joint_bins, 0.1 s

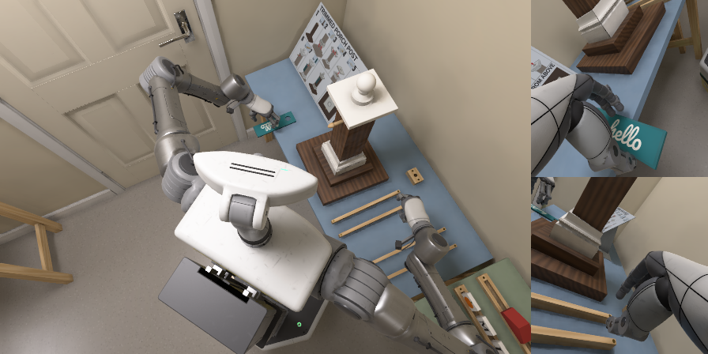R joints -6 67 -42 116 -15 -8 62, 464 -297 768, 31 21 -93, 76 54 37, 18, tips 15 27 134, 16 75 135, 7 47 80, -11 43 71. L joints 60 64 -116 79 -2 28 56, 558 339 696, 1 -1 -100, -25 97 -1, 69, tips 12 -8 134, 25 -93 135, 6 -93 135, -11 -44 71. Torso joints 719. Base. Camera -39 -141 1997, 27 25 -93, 51 -86 -8

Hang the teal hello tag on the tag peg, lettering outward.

128 128 128 128 128 128 128 43 128 128 128 128 128 128 128 128 128 128 128 128 131 123 124 118 122 145 121 170 128 128 128 128 128 128 128 128 128 128 128 128 128 128 128 128
